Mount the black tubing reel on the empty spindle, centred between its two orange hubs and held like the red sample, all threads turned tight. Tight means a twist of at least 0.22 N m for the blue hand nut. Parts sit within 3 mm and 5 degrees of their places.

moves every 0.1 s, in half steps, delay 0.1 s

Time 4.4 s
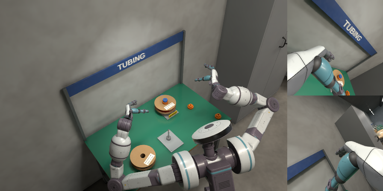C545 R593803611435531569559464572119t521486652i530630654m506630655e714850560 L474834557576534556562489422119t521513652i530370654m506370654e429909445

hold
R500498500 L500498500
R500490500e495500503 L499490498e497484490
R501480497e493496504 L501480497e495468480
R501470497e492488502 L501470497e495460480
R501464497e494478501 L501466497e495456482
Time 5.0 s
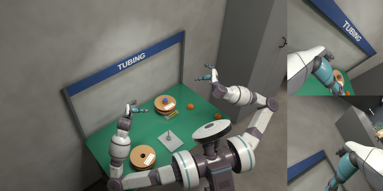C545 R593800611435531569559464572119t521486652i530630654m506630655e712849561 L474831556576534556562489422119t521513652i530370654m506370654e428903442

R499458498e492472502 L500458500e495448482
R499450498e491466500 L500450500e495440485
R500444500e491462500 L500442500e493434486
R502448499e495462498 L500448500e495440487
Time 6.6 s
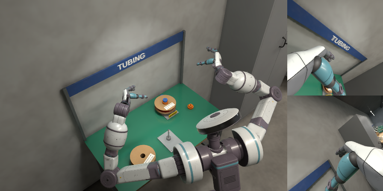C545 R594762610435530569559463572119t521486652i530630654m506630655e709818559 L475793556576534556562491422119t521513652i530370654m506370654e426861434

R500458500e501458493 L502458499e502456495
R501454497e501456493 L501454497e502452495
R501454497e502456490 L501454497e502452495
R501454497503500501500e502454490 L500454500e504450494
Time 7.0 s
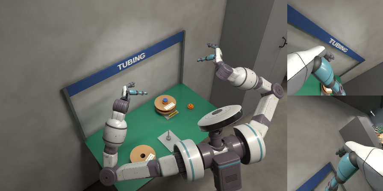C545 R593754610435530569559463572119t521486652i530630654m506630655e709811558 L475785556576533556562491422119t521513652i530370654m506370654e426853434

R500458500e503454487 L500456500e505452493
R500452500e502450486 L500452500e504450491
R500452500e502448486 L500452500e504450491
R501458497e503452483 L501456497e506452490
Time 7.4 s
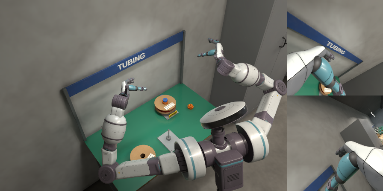C545 R594743610435529570559463571119t521486652i530630654m506630655e710798554 L475774556576533556562491422119t521513652i530370654m506370654e427840432

R502460499e502454481 L501458497e506454490
R500458500e502454481 L500458500e508452489
R499464503e503456479 L499466503e510454488
R499474503497500499500e505460475 L500474504e511460486
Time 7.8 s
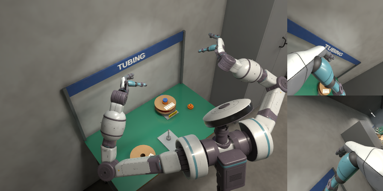C545 R594735610435529570559463571119t521486652i530630654m506630655e710791551 L475766555576533556562491422119t521513652i530370654m506370654e428832431

R498486505e503470479 L500484504e510470488
R499496507e500488487 L498492505e507480492
R498508510497500499500e496504497 L498504505497500499500
L498504505
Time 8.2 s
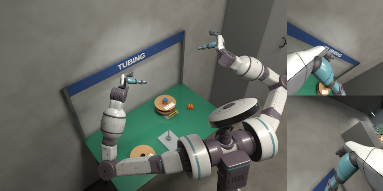C545 R593731611435530569559463572119t521486652i530630654m506630655e711785547 L475762556576533556562490422119t521514652i530370654m506370654e430826428

R498498501 L499500503
hold
hold
R503494496
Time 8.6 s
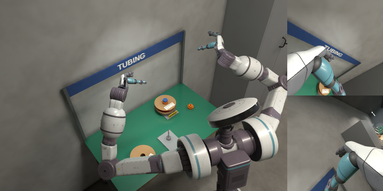C545 R593733612435531569559464572119t521486652i530630654m506630655e710786547 L474763557576534556562489422119t521513652i530370654m506370654e430826428

B500499501
B500497503
B501494505
B501491507
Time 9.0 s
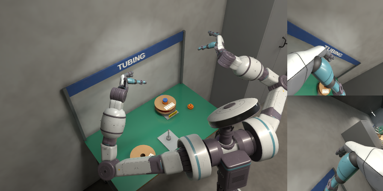C545 R592733612434531569559464572119t521486652i530630654m506630655e710786549 L474763556576534556562489423119t521513652i530370654m506370654e431826428

B502488510
B502486512
B502484514
B503481516
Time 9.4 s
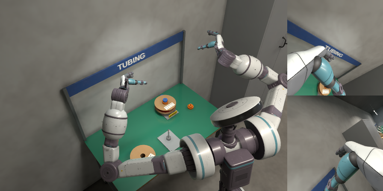C545 R592732614432531567556464574119t521486652i530630654m506630655e712786555 L475763555574534559565489425119t521514652i530370654m506370654e437826424

B503478519
B503476521
B504474523
B505472524
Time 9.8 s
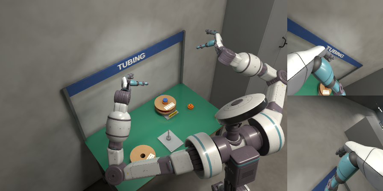C545 R590732617429531563553464577119t521486652i530630654m506630655e713786562 L476763552571534562568489428119t521514652i530370654m506370654e444826420

B505471526
B504469527
B505467529
B505465530
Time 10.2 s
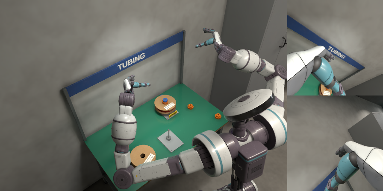C545 R587732622424531557546464581119t521486652i530630654m506630655e714786580 L479763547565534568574489434119t521513652i530370654m506370654e460826412

B506464531
B506462532
B506461534
B506461535
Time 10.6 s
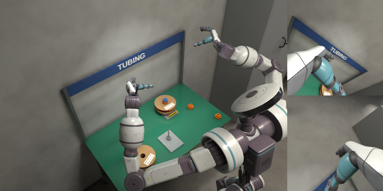C545 R583732626419531550538464585119t521486652i530630654m506630655e713786598 L483763542558534574580490441119t521514652i530370654m506370654e477826406

B506461535
B506460534
B507459535
B507459535
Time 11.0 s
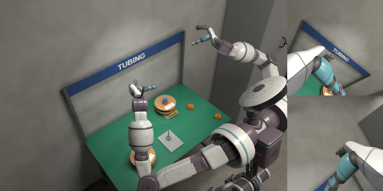C545 R579732631415531542530464588119t521486652i530630654m506630655e711786612 L487763538552534579585490449119t521514652i530370654m506370654e490826402

B507460535
B506460535
B506460535
B506461534
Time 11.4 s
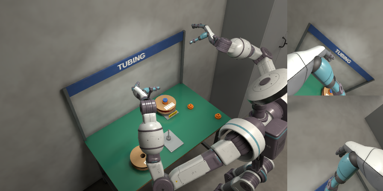C545 R574732636411531533521464591119t521486652i530630654m506630655e707786630 L492763534543534584590490458119t521514652i530370654m506370654e509826399

B506462533
B506462533
B506463532
B505465531
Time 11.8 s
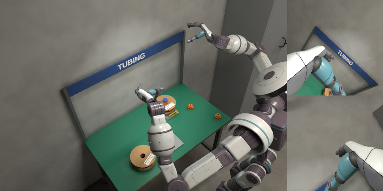C545 R568732639408531524512464592119t521486652i530630654m506630655e701786648 L497763530534534588594490467119t521514652i530370654m506370654e528826398

B505467529
B505468527
B505470526
B504472525
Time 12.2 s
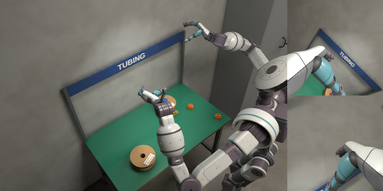C545 R562732643406531515503464593119t521486652i530630654m506630655e693786665 L502763527526534591597490476119t521514652i530370654m506370654e547826399

B504474523
B503476521
B503478519
B503481517
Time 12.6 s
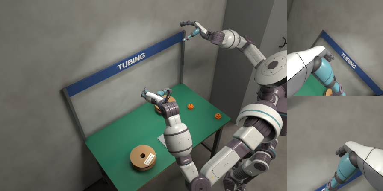C545 R558732645405531508496464593119t521486652i530630654m506630655e688786675 L506763525520534592598490483119t521514652i530370654m506370654e559826400

B503483514
B502486512
B501488510
B501491508
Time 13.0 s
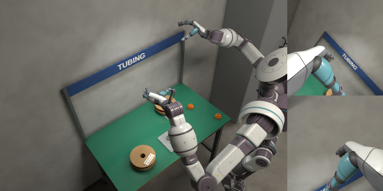C545 R555732646405531504493464593119t521486652i530630654m506630655e684786681 L508763524516534593599490487119t521514652i530370654m506370654e566826401

B501493506
hold
hold
hold
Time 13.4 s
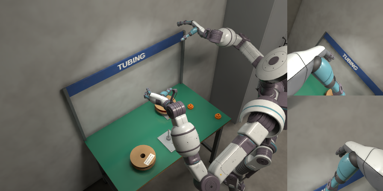C545 R555732646405531503491464593119t521486652i530630654m506630655e683786683 L509763524514534593599490488119t521514652i530370654m506370654e568826401

hold
hold
hold
hold
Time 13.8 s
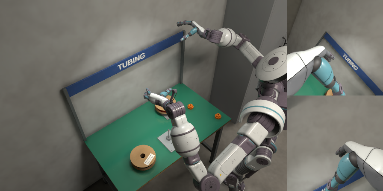C545 R554732646405531503491464593119t521486652i530630654m506630655e683786683 L509763523515534593599490488119t521514652i530370654m506370654e568826401

hold
hold
hold
R499502498
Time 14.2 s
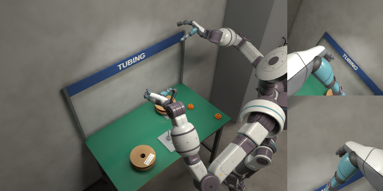C545 R555732646405531503491464593119t521486652i530630654m506630655e683786683 L509763524515534593599490488119t521514652i530370654m506370654e568826401

R499506498499498498500
R495512496496496497500
R494518492494494496500
R491528487491490496500e505506502
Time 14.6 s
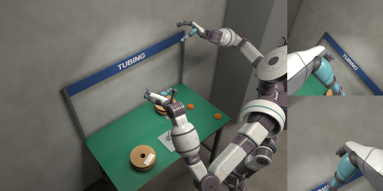C545 R554735645405532500488466593119t521486652i530630654m506630655e683787683 L509763524514534593599490488119t521514652i530370654m506370654e568826401

R489534483490488494500e510506502
R488542481487486493500e510508502
R490546476485484492500e512508501
R488558472481484489500e513512503
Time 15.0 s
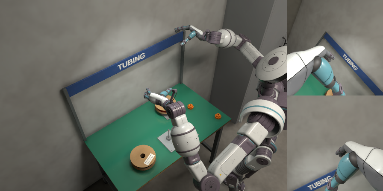C545 R551744640408537488478476594119t521486652i530630654m506630655e685789683 L509763524515534593599489488119t521514652i530370654m506370654e568826401

R490556467478482489500e513512503
R492564462474478489500e517516503
R494570458471478488500e518518504
R500568455469478487500e520516503
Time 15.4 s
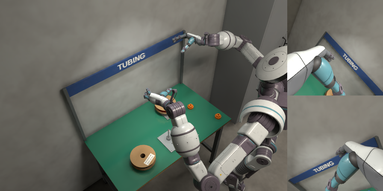C545 R550755632413539470465493593119t521486652i530630654m506630654e687791684 L509763523515534593599489488119t521513652i530370654m506370654e568826401

R502570452465476484500e519518502
R507568447461476484500e521518503
R512568444456478484500e524518503
R518566442453478483500e526518503
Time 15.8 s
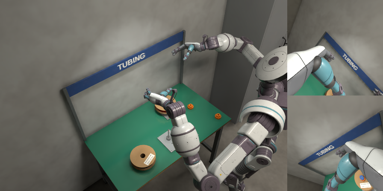C545 R551772619425535443450526582119t521486652i530630654m506630654e692796684 L509763524515534593599489488119t521514652i530370654m506370654e568826401

R523560439451478482500e528518502
R526556440445480481500e528520502
R529550443443482480500e530520501
R533542445440484479500e530520501
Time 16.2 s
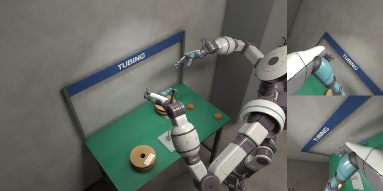C545 R557783605438517423445561558119t521486652i530630654m506630654e697800684 L509763524515534593599489488119t521514652i530370654m506370654e568826401

R533532450435488479500e531518500
R532526457432490476500e531520500
R530516462431492475500e530518498
R528514472430496473500e532518497
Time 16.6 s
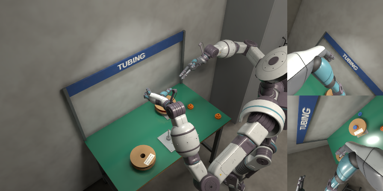C545 R563787596444491418453586522119t521486652i530630654m506630654e702803684 L509763524515534593599490488119t521514652i530370654m506370654e568826401

R524510481428500474500e533516499
R519508493427504472500e533518499
R513506503426506470500e532518497
R509506513427508467500e534514496
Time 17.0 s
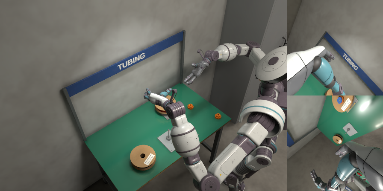C545 R568788593436459435474591468119t521486652i530630654m506630654e711807684 L509763524514534593599490488119t521514652i530370654m506370654e568826401

R503516523426512466500e534514496
R498522532428516465500e534514496
R496528540430518464500e533514494
R495538547431520461500e535512494
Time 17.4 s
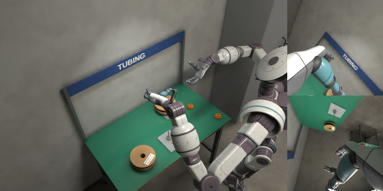C545 R567792601418452469489567426119t521486652i530630654m506630654e718810683 L509763523514534593599490488119t521514652i530370654m506370654e568826401

R494548550433522460500e533510494
R496558554434524459500e533508494
R499570555436526458500e531508495
R502580553440526457500
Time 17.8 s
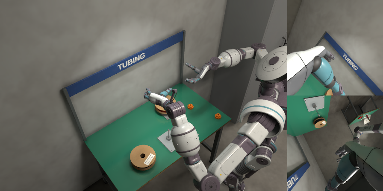C545 R566803612405469500490532406119t521486652i530630654m506630654e723811682 L509763524515534593599490488119t521514652i530370654m506370654e568826401

R508588552442528457500
R515590546445528458500
R521598541449528457500
R528600537451526456500e527494495
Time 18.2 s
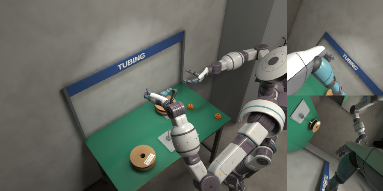C545 R569826625405511528471493404119t521486652i530630654m506630654e731812681 L509763524514534593599490488119t521514652i530370654m506370654e568826401

R535600529453526456500e526498494
R541600524458526456500e524498494
R545596518460524457500
R548594511463524458500
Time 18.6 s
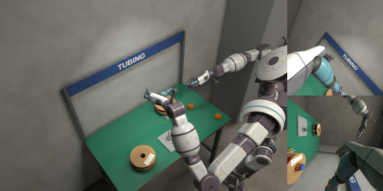C545 R576846630418545534452477415119t521486652i530630654m506630654e736812680 L509763524514534593599490488119t521514652i530370654m506370654e568826401

R550584506467522461500
R553580502468520464500e520498495
R553574498471518465500e518502495
R553566493474518466500
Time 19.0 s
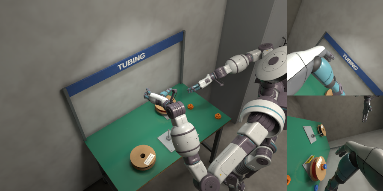C545 R590868631442576530431474433119t521486652i530630654m506630654e741811678 L509763523514534593599490488119t521514652i530370654m506370654e568826401

R550556493477516469500
R546548493479514472500
R543544492481512476500
R538536492485510479500
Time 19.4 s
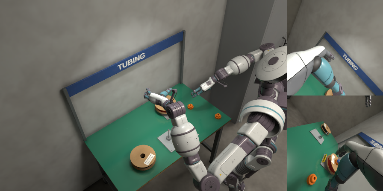C545 R601879629462590522419479445119t521486652i530630654m506630654e743810678 L509763523514534593599490488119t521514652i530370654m506370654e568826401

R533528490486508482500
R527522491490508485500
R520518495493506490500
R514510497496502493500
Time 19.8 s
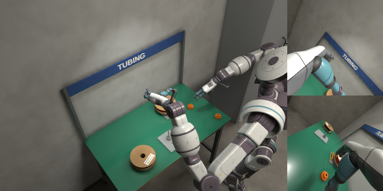C545 R607885627473595516415484451119t521486652i530630654m506630654e744809678 L509763524514534593599490488119t521514652i530370654m506370654e568826401

R506506499497502495500
hold
R500500500500500500500
hold
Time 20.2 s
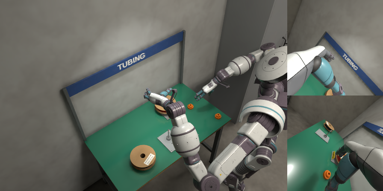C545 R608885627475596516414485452119t521486652i530630654m506630654e744809678 L509763524514534593599490488119t521514652i530370654m506370654e568826401

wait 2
Li501500500
Li502500500m501500500
Li503500500m502500500
Lm503500500
hold
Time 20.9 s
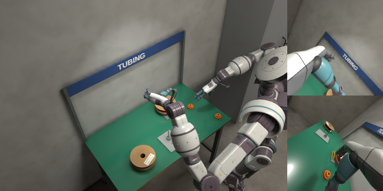C545 R608885627475595516414485451119t521486652i530630654m506630654e744809678 L509763524515534593599490488119t521514652i532371654m507370655e568826401

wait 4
Ri501500500
Ri502500500m501500500
Ri503500500m503500500
hold
hold
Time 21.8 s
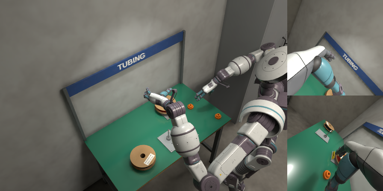C545 R608885627475595516414485451119t521486652i533629654m509630654e744809678 L509763524515534593599490488119t521514652i533371654m509370654e568826401

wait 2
Ri501500500
R505504497499498498500t500502501i501495501m500497500 L500508496501498497500t500498501i501505501m500503500
R517514489500492496500t500506501i500491501m500494500 L500526487503494492500t500494501i501509501m500506500
R532526479502486495500t500509501i500489500m500491500 L499550476503488485500t500491501i500511500m500509500e529538487
R549536468500480491500t500511501i500490500m500490500 L500572464505482479500t500489501i500510500m500510500e542560490
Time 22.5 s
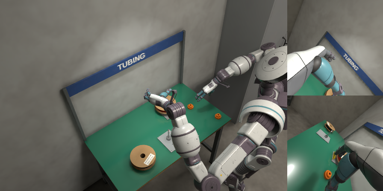C545 R611887626476596515416487448114t521489653i534622655m509626654e745808678 L509766522513532594599486491114t521511653i534378655m509374654e571830399

R560546463501476488500t500511501i500490500m500489500 L500588455505478475500t500489501i500510500m500511500e555568485
R565550460500474487500i500490500m500489500 L499596453505476470500i500510500m500511500e562568484
R568554457496476484500i500490500m500489500 L499600453505476470500i500510500m500511500
R569556458495478480500t500501498i500495500m500490500 L499602453505476470500t500499498i500510500m500510500
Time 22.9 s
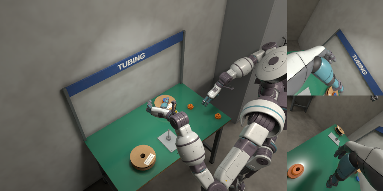C545 R622896619480597512424493436089t522503655i533610655m509614654e748807677 L508782514504527596595470504088t522497655i534390655m509387654e580841397

R565554460492482479500t500505499i500496500m500495500 L500600455505476470500t500495499i500505500m500510500
R560550463489488479500t500508499i500498500m500496500 L500600455505476470500t500492499i500504500m500505500
R549544468490494480500t499500500i500499500m500499500 L500600455505476470500t500490500m500504500
R534530478493496486500t500506500i500496500m500495499 L499600453506476468500t500499500i500501500m500501500
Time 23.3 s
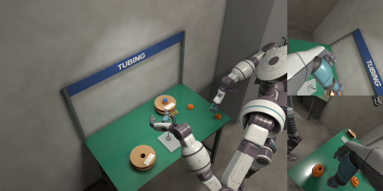C545 R638908609494600504433499426074t522509653i533603655m509604654e748810676 L508805503491522597583448520071t522491653i534400655m509399654e598859396

R520516487495498489500t500503500i501500500m501499500 L499598453506476468500t500494500i500505499m500505499
R510508493t500505500i500501500 L500600455505476470500t500498500i500501500m500501500
R504506495 L500600455505474470500t500495500
Rm500501500 L500598455504474469500t500495500i500501500m500501500
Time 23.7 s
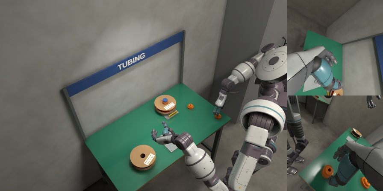C545 R642912606500600501433501425070t521512653i534603655m509602654e747811676 L507826493478520595565430530064t522486653i534402654m509402654e612869397

L500596455505476470500t500499500i500499500m500499500
L500598455505476470500t500499500i500499500
L501600457505476470500m500499500
L501596457505476470500e540534522
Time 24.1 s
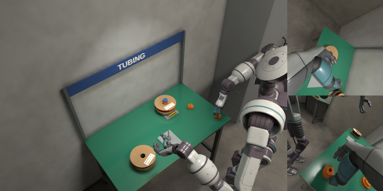C545 R642912606500600501433501425070t521513653i534603655m509603654e747811676 L507847483466522591542417536062t522483653i534401654m509401654e623876399

L498596456504476469500e535536529
L498596456505476470500e531528525
L499594458505476470500e528520515
L500600460506476468500e526516511
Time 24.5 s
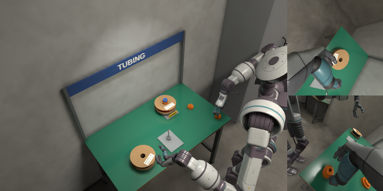C545 R642912606500600501433501425070t521513653i534603655m509603654e747811676 L506867473455527585516409537062t522483653i534401654m509401654e631882405

L496596462505476470500
L491600469504478473500
R500502500499500498500 L487608480503480476500
L481608494503482480500
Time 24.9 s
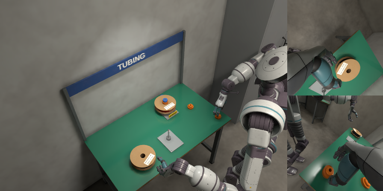C545 R642912606501600501433501425070t521513653i534603655m509603654e747811676 L504889464448533578490406533062t522483653i534401654m509401654e634886409

L477604507501486484500
L473596523501490488500
L473578527e483514529
L480556523499498498500e487508518
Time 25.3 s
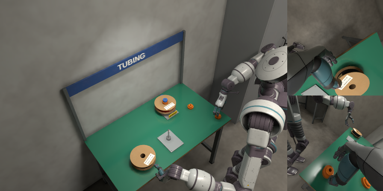C545 R642912606501600501433501425070t521513653i534603655m509603654e747811676 L499911467445537575478407530062t522483653i534401654m509401654e632890416

L488532515
L494514510
L498506505
hold
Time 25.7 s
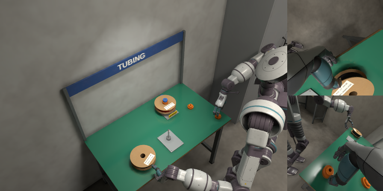C545 R642912606501600501433501425070t521513653i534603655m509603654e747811676 L497917469444537574478407530062t522483653i534401654m509401654e631890418

L500500500
hold
hold
R500514500t500503500i500498500m500498500
R500530500t500504500
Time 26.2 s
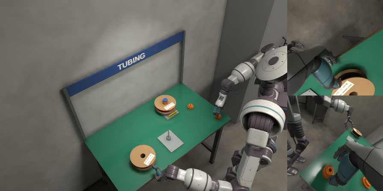C545 R642912606501600500433501425070t521513653i534603655m509603654e747811676 L497917469444537574478407530062t522483653i534401654m509401654e631891418

R500540500t500501500i500499500m500499500
R499542503t500503500i500498500m500498500
R500544500t500499500i500499500m500499500
R500542500t500499500
